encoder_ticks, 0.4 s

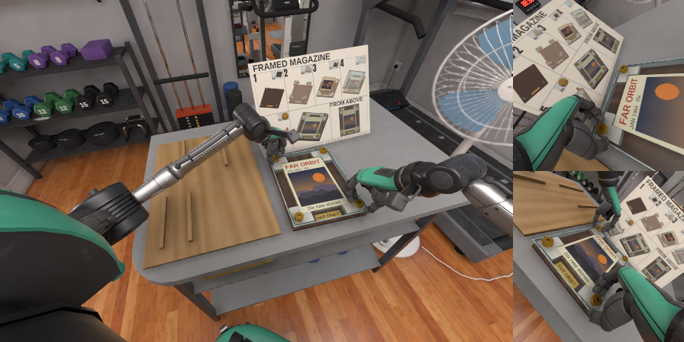R joints 53 37 -57 100 61 -62 -5, 512 -54 843, -1 -1 -100, 58 81 -1, 29, tips 15 25 124, 24 69 126, 6 69 125, -10 40 66, -21 39 59. L joints 40 37 -33 96 32 -71 27, 588 211 845, 0 -1 -100, -100 8 0, 29, tips 15 -25 124, 24 -69 126, 6 -69 125, -10 -39 65, -22 -39 59. Torso joints 249. Base. Head 25 40. Camera 127 36 1302, 61 32 -72, 42 -90 -5
2655,2473,1404,3181,2737,1343,1989,29,15,25,124,24,69,126,6,69,125,-10,40,66,-21,39,59,2501,2468,1669,3142,2410,1241,2358,29,15,-25,124,24,-69,126,6,-69,125,-10,-39,65,-22,-39,59,249,0,0,2048,2335,2507

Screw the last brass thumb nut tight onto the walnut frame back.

2755,2360,1393,2906,3073,1149,1299,29,15,25,124,24,69,126,6,69,125,-10,40,65,-21,39,59,2540,2296,1651,3070,2072,948,2831,29,15,-26,124,24,-69,126,6,-69,126,-10,-40,65,-21,-39,59,249,0,0,2048,2334,2507
